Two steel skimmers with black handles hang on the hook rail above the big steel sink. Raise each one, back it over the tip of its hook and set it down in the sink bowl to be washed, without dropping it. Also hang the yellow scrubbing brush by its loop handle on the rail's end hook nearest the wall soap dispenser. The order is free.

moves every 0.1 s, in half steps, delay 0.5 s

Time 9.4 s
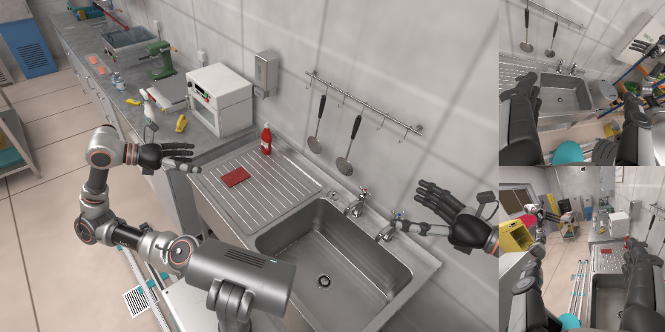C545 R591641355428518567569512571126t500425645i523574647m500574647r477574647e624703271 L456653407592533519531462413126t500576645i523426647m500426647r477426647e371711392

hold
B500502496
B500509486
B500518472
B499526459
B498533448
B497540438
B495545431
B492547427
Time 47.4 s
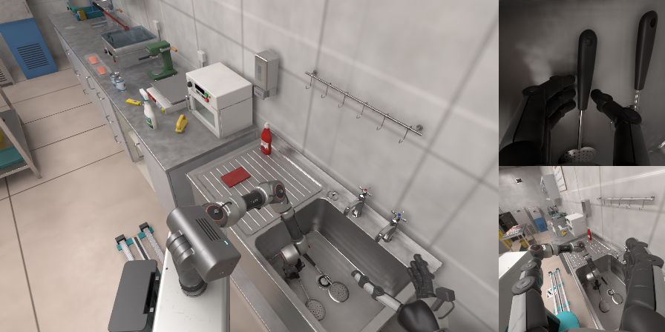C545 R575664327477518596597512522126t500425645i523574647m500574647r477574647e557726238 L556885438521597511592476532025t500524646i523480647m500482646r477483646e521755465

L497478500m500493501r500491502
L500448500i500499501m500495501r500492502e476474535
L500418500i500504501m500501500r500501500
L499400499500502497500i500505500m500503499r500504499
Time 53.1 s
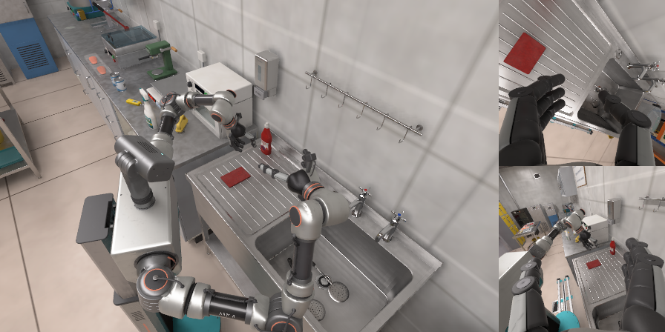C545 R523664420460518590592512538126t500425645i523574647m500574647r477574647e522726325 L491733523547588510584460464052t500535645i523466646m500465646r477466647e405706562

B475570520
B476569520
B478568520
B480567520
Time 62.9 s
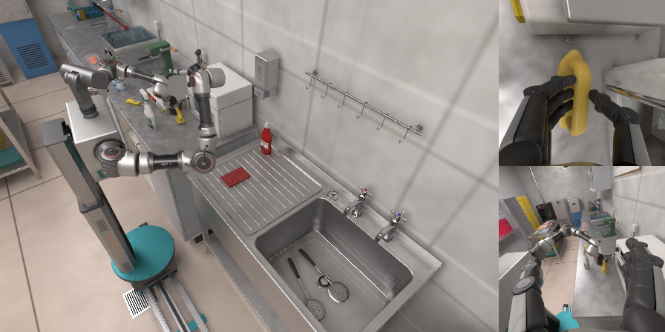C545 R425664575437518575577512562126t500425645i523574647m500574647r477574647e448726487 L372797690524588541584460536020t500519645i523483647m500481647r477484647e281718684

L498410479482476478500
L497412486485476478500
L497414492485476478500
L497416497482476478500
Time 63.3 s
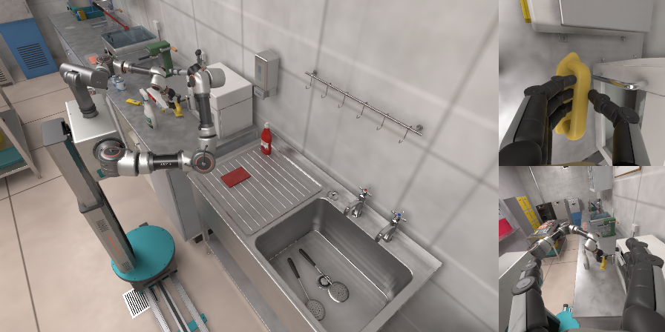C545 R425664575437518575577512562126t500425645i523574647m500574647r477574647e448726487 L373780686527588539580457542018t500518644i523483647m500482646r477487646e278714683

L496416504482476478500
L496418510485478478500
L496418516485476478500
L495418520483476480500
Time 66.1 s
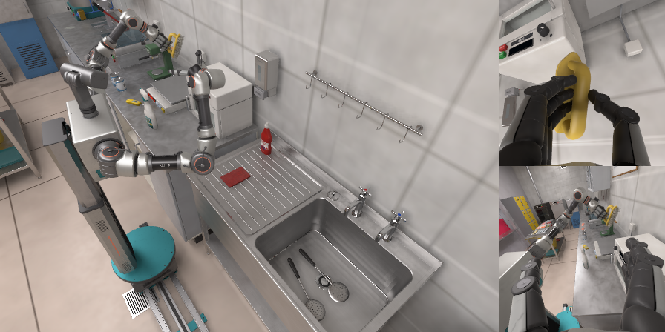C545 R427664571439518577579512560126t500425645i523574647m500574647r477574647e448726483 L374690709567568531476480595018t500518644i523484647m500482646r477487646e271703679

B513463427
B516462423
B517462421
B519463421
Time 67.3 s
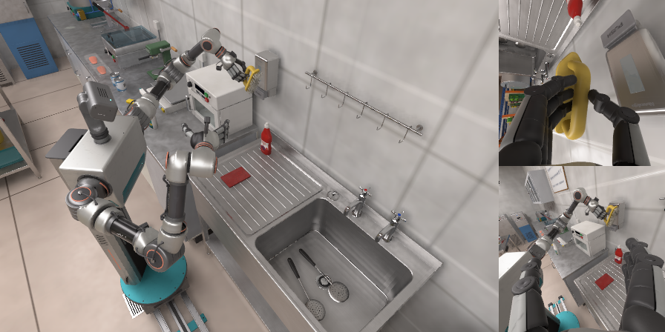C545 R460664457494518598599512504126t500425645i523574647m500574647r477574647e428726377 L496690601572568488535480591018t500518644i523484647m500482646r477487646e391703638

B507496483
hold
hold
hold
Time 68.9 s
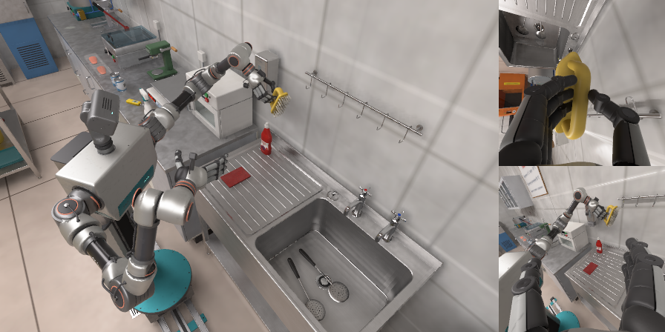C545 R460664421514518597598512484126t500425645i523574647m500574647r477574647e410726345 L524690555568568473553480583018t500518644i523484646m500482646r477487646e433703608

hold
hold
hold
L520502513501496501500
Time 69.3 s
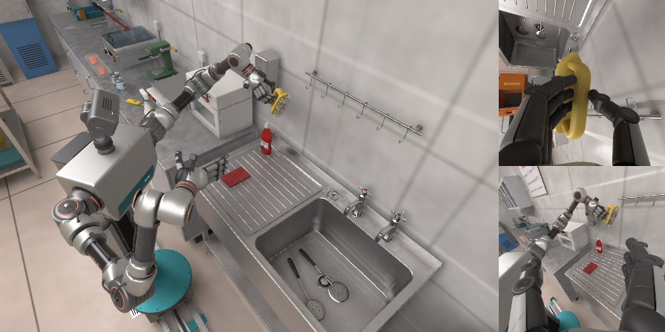C545 R460665421514518597598512484126t500425645i523574647m500574647r477574647e410727345 L524691555568568473553480583018t500518644i523484646m500482646r477487646e433703609

L545504528501492501500
L561504537501490501500
L567506542503490503500
L570504545503490503500
L570502545501490501500
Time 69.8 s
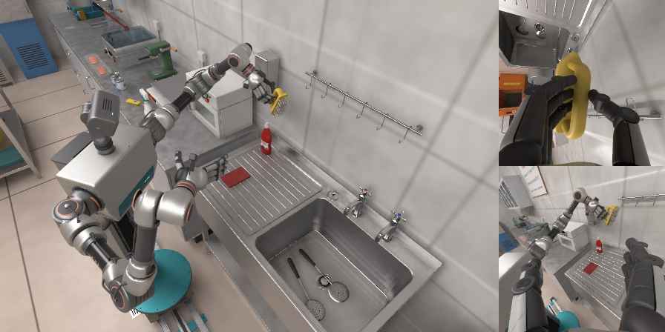C545 R460665421514518597598512484126t500425645i523574647m500574647r477574647e410727345 L524690555568568473553480583018t500518644i523484646m500482646r477487646e433704608

L563502544500492500500
L557502541501494499500
R500500500 L545500533
L537498525
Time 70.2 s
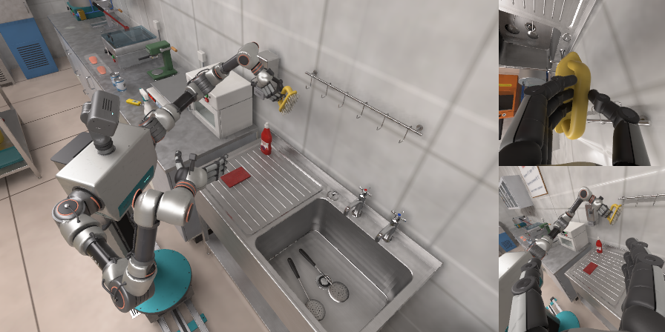C545 R460665421514518597598512484126t500425645i523574647m500574647r477574647e410727345 L536692562568570478548480585018t500518644i523484646m500482646r477487646e438702605

L529498521
L525500520
L521500516
L515504511
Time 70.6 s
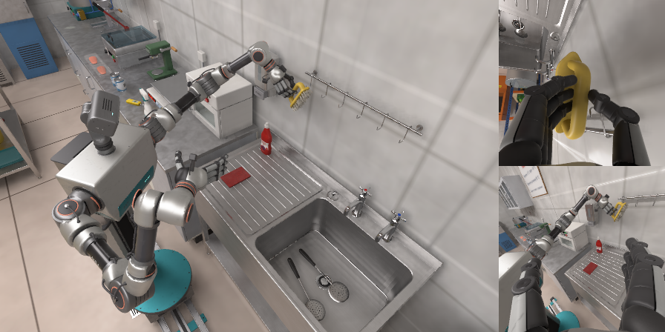C545 R460665421514518597598512484126t500425645i523574647m500574647r477574647e410727345 L550692572568571482544480588018t500518644i523484646m500482646r477487646e444699598

L509510505
L503512503
L500514500
L500514500
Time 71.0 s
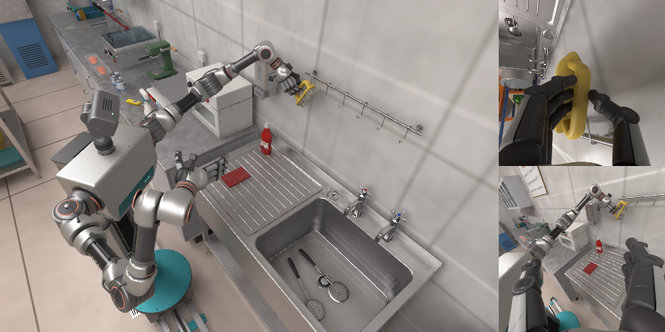C545 R460665421514518597598512484126t500425645i523574647m500574647r477574647e410727345 L557692577569571483544479588018t500518644i523484646m500482646r477487646e448697594

L500510500
hold
hold
hold
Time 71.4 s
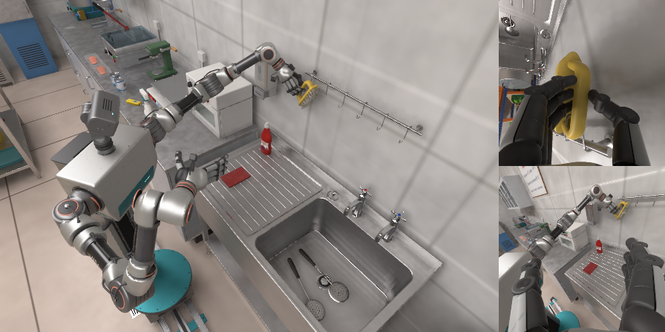C545 R460665421514518597598512484126t500425645i523574647m500574647r477574647e410727345 L560694579569570483543479588018t500518644i523484646m500482646r477487646e449697593

Lt500489496i500507498m500506498r500503499
Lt500501500i500500501m500501500r500501500
Li500499500m500499500r500499500
Lt500501500i500498500m500498500r500498500
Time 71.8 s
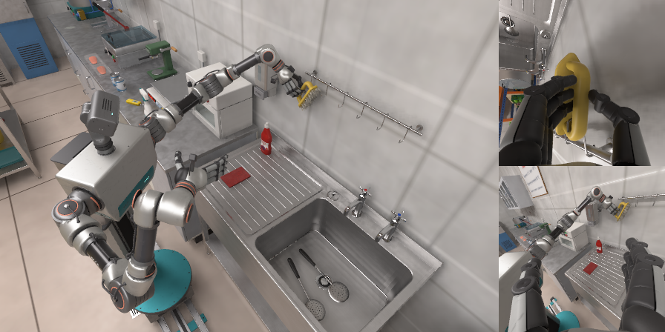C545 R460665421514518597598512484126t500425645i523574647m500574647r477574647e410727345 L560696578569570483543479588018t500518644i523484646m500482646r477488646e449698594

Lt500501500i500498500m500498500r500497500
Lt500502500i500497500m500497500r500497500
Lt500509500i500491500m500491500r500487500
Lt500511500i500489500m500489500r500485500
L500500500t500509500i500491500m500492500
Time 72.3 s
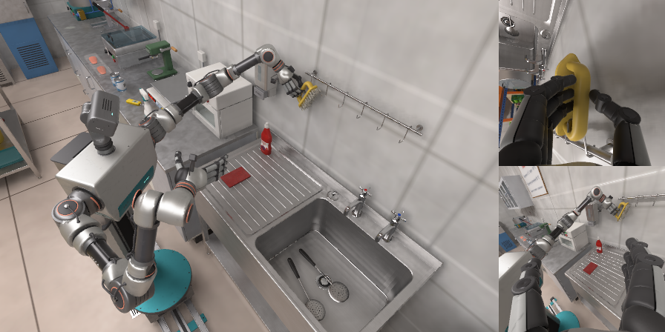C545 R460665421514518597598512484126t500425645i523574647m500574647r477574647e410727345 L560696578569570483543479588022t500520645i523482647m500481646r477487646e449698594

hold
hold
hold
L493492502
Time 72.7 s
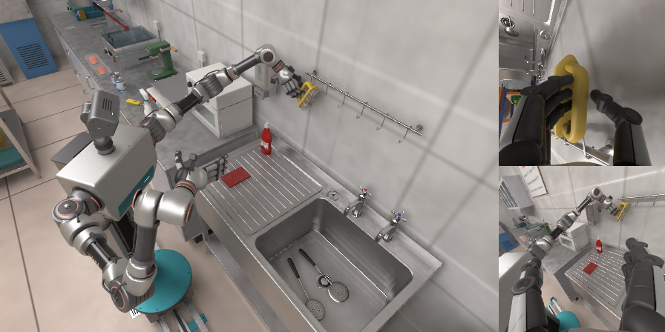C545 R460665421514518597598512484126t500425645i523574647m500574647r477574647e410727345 L560697579569570483543479588031t500524645i523477647m500476646r477480646e449698594

L479478505
L466466507
L459462509
L448460504
L432462492
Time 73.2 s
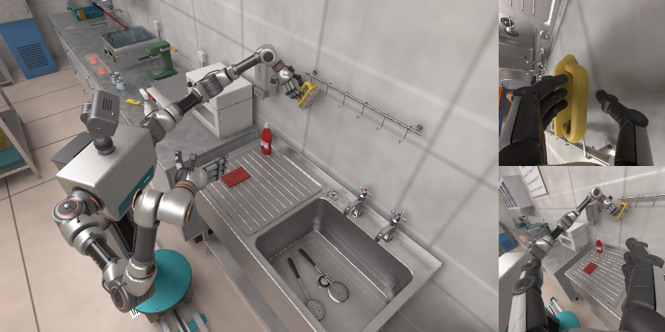C545 R460665421514518597598512484126t500425645i523574647m500574647r477574647e410727345 L560697579569570483543479588044t500531645i523470647m500470646r477470646e449699594

L418468477e459500536
L409478466
L407490456
L411498452
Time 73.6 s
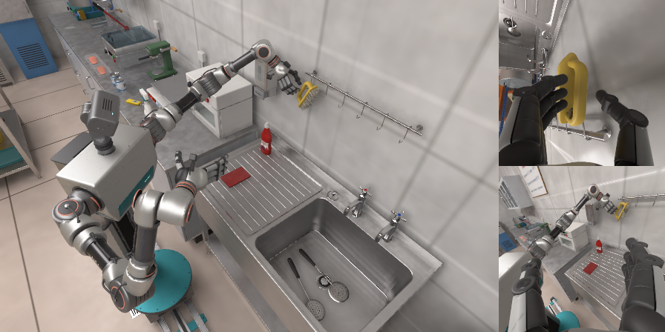C545 R460665421514518597598512484126t500425645i523574647m500574647r477574647e410727345 L553690580569570483543479588044t500531645i523470647m500470646r477470646e445697597

L426504454
L444506463
L465504476
L485502489
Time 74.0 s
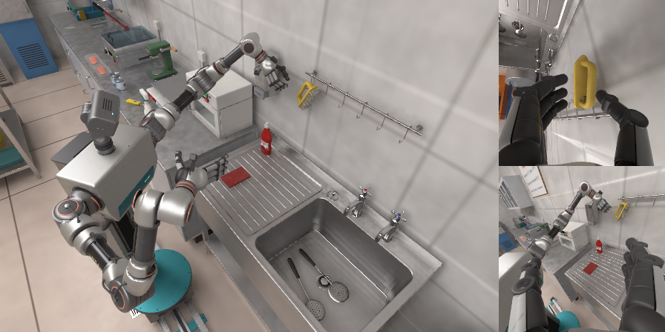C545 R460665421514518597598512484126t500425645i523574647m500574647r477574647e410727345 L536683576570570483542478588044t500531645i523470647m500470646r477470646e437698604

hold
hold
hold
hold
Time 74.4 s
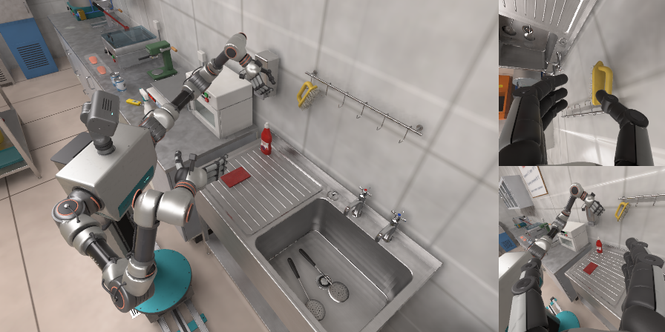C545 R460665421514518597598512484126t500425645i523574647m500574647r477574647e410727345 L520684567570570484542478588044t500531645i523470647m500470646r477470646e431702609

hold
hold
hold
hold
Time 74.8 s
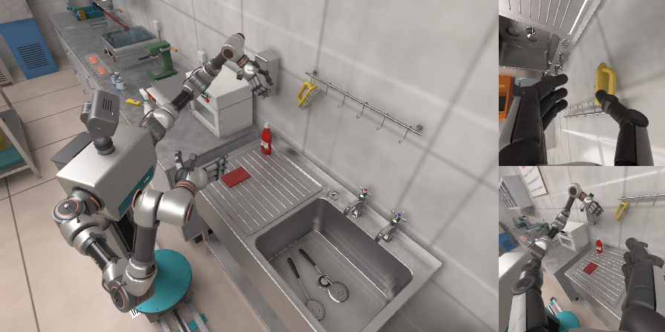C545 R460665421514518597598512484126t500425645i523574647m500574647r477574647e410727345 L518684565569570483543479588044t500531645i523470647m500470646r477470646e431702609

hold
hold
hold
hold
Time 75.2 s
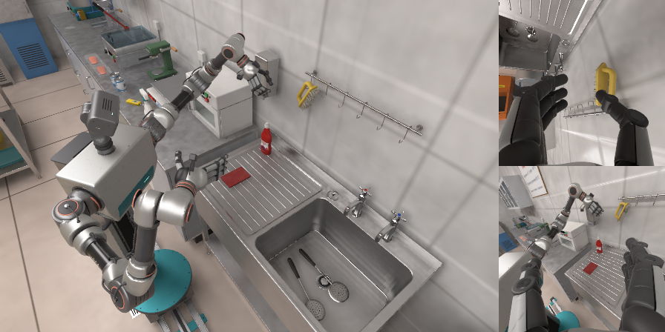C545 R460665421514518597598512484126t500425645i523574647m500574647r477574647e410727345 L518684565569570483543479588044t500531645i523470647m500470646r477470646e431702609

hold
hold
hold
hold
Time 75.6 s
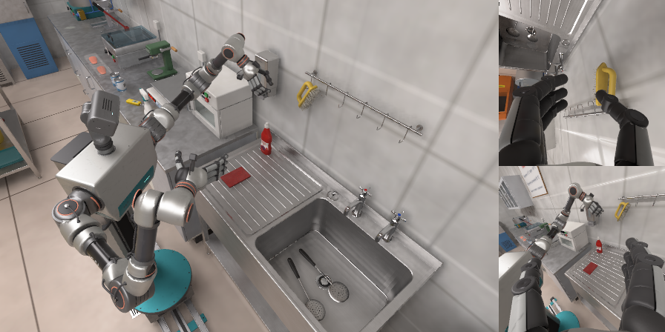C545 R460665421514518597598512484126t500425645i523574647m500574647r477574647e410727345 L518684565569570483543479588044t500531645i523470647m500470646r477470646e431702609

done
